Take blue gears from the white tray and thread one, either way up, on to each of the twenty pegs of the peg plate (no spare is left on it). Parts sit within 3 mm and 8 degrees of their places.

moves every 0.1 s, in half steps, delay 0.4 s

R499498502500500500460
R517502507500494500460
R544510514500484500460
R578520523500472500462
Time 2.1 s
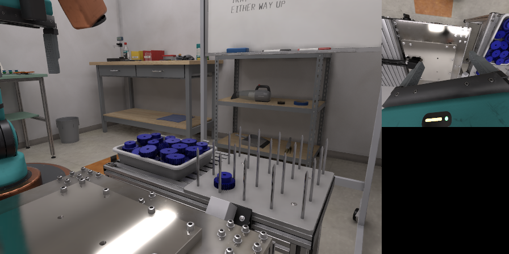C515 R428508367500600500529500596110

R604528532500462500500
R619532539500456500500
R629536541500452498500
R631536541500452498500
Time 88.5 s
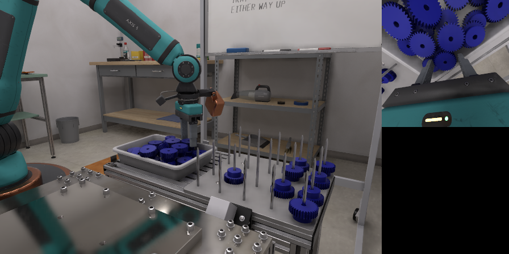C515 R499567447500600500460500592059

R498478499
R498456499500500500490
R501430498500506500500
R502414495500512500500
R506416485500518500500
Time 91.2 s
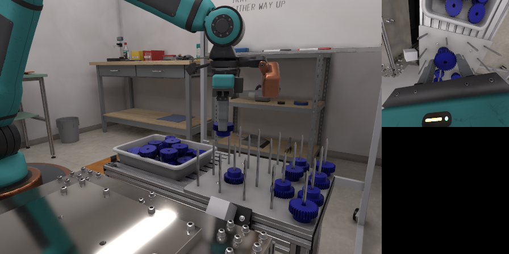C515 R523544404500600500522500598051

R551500402497528499500
R533500432497518499500
R518498463
hold
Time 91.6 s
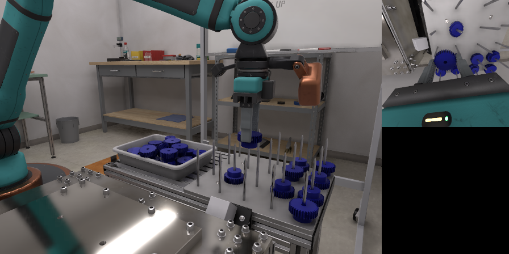C515 R534544382500600501548500588051

R502496499500500500500
hold
hold
hold
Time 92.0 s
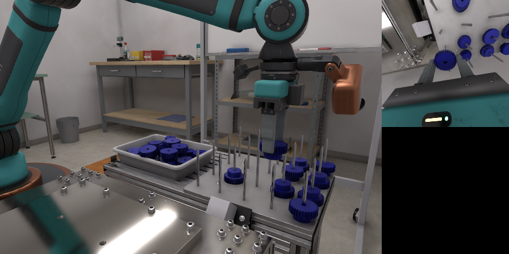C515 R541545368500600500559500581051

R498496501
hold
hold
R500506503
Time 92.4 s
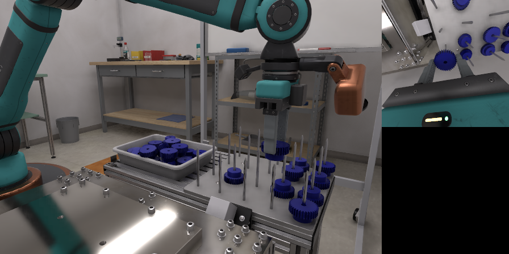C515 R541545368500600500559500581051

R501516504
R501526504
R500530503
R498540501
R498552501
R498572501
R498586501
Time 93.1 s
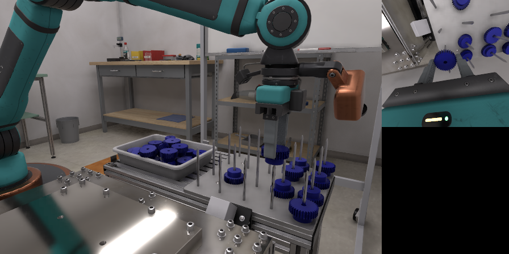C515 R542548368500600500559500581051

R498588501
R498580501
R498560501
R498542501500500500514
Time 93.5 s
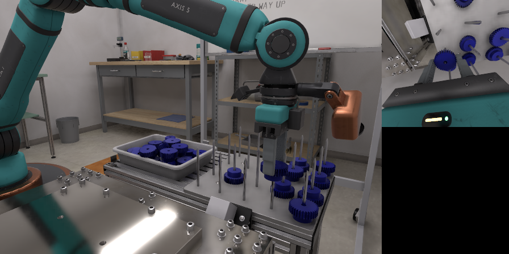C515 R542557368500600500559500581051

R498522501500500500508
hold
hold
hold
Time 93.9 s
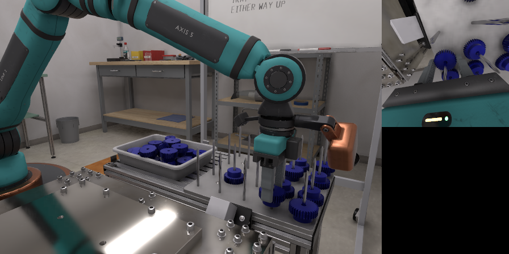C515 R541571368500600500559500581051

hold
R498468501
R498434501
R498396501
R496376505
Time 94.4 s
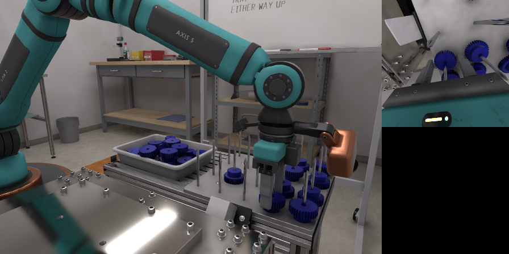C515 R541573368500600500559500581059

R478384531500506500500
R459404560500512500500
R438438591500520500500
R425466606500526500500
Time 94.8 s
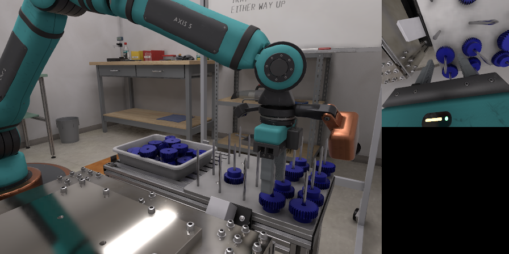C515 R541562368500600500559500581059

R419488616502530499500
R417494617501532499500
R416496618503532500500
R416496619501532501500
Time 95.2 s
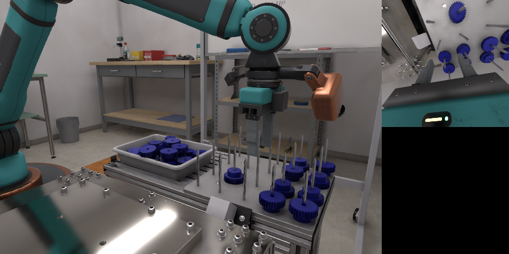C515 R535548378500600500565500576059

R417498619502534501500
R417498618502534501500
R416502617503534500500
R415506617503532499500
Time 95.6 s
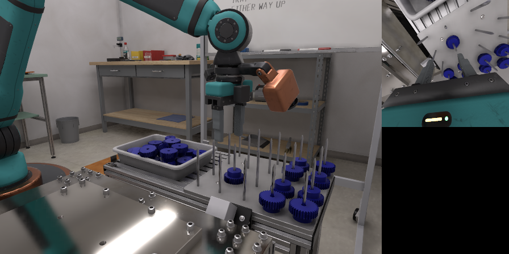C515 R521547397501600501578499563059

R416510618503532499500
R418512616502532501500
R419516615502532501500
R421516611502530501500
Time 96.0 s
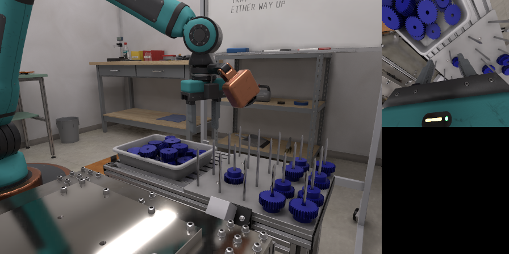C515 R508548417501600501588499547059

R432514593502524501500
R447510572502516501500
R467506544
hold
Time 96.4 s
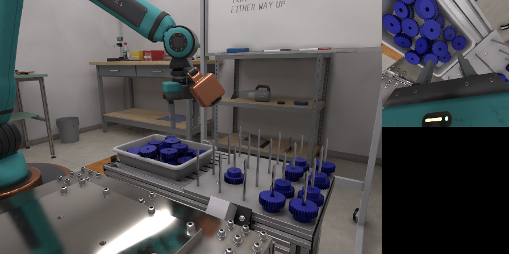C515 R495550436501600502596498530059

hold
hold
hold
hold
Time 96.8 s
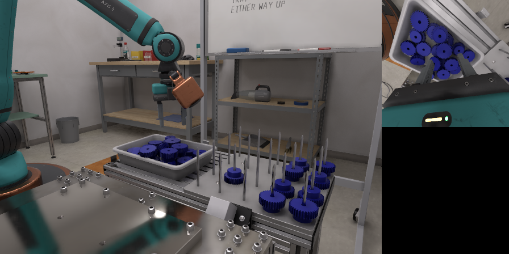C515 R486552447502600502598498521059

hold
R498524500
R498550498
R498568498
R498564500
R498552502
R498538502
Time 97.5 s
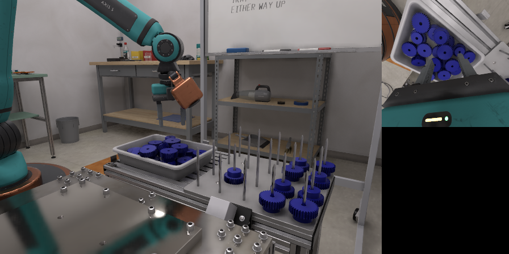C515 R486553448501600502598498521059

R498524500
hold
hold
R500498500500500498484
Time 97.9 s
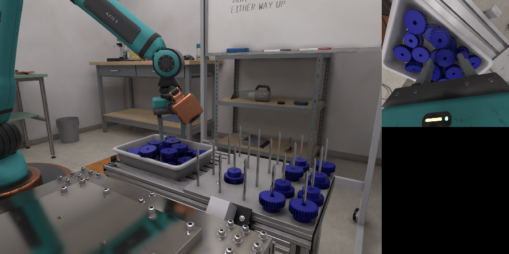C515 R486564448501600502598498521059

hold
hold
hold
R498494500
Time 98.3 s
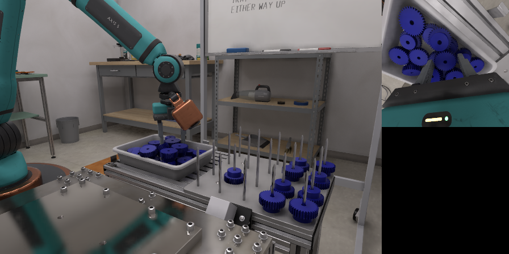C515 R486567448501600502598498521059

R498478500
R498458500
R500432500
R500416498500496502500
R511414496500492502500
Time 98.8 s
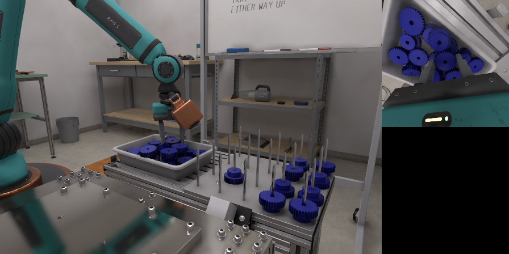C515 R486567448502600502598498521051

R520426494500488500500
R517452496500490500500
R511474496
hold
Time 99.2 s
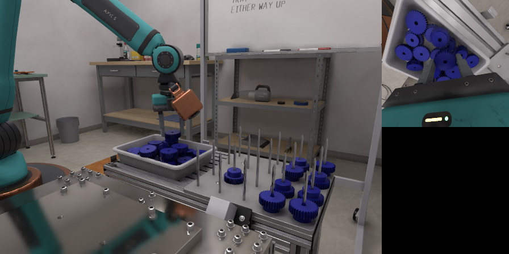C515 R486558448502600502598498521051

hold
hold
hold
R522486493500492500500
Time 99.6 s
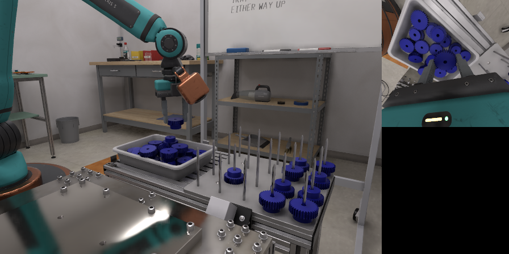C515 R489549447501600502596498527051

R547474486500484500500
R581468476498476499500
R605472471498472499500
R619480467498468499500
R625488466498466499500
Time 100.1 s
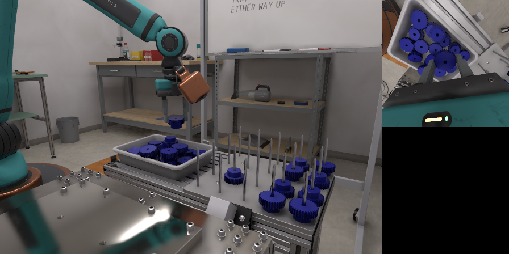C515 R490548447501600502596498528051

R628494463498466499500
R629496463498466499500
R628500463498468499500
R627500463498468499500
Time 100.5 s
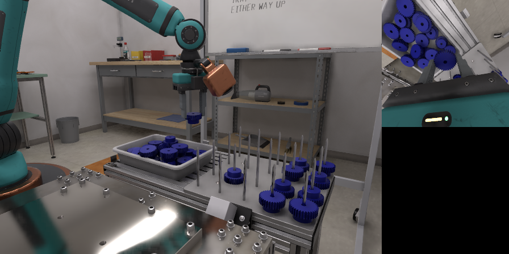C515 R505544442501600502591499542051

R627500463498466499500
R628500464498466499500
R627502465500466500500
R621502467500470500500
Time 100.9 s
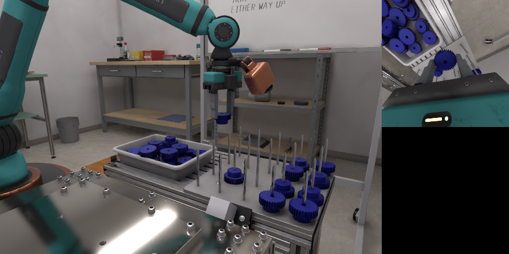C515 R527544436500600501581499559051

R602500471499476499500
R578500478499484498500
R547498485
hold
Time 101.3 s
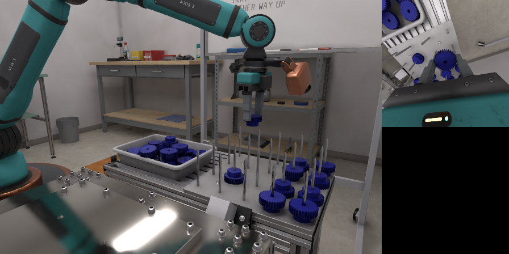C515 R548544430500600500568500573051

hold
hold
hold
hold
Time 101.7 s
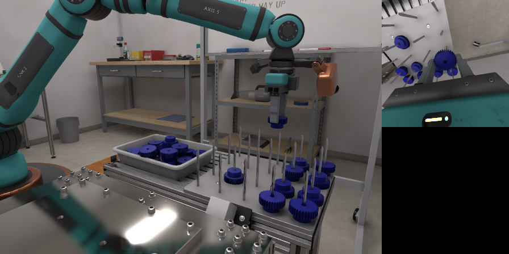C515 R563545427500600500559501581051

hold
hold
hold
hold
R498496497
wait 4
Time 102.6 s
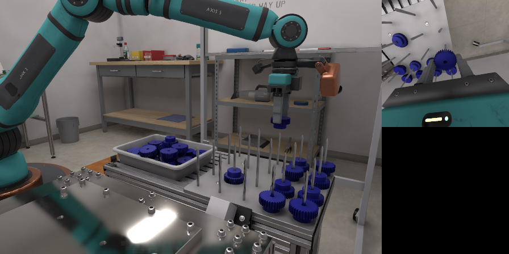C515 R564545426500600500559500581051

R497506500
R497516500
R497526500
R499530498
R500538500
R500550500
